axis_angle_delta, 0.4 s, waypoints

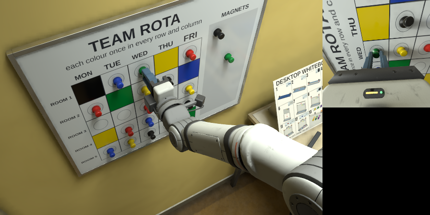R 600 230 1307, 94 33 0, 0 0 -100, 20. Camera 19 246 1880, 63 -5 -78, -13 -99 -4

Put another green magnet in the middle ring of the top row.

position: 0.4 0.1 -0.1; gripper: 3.3
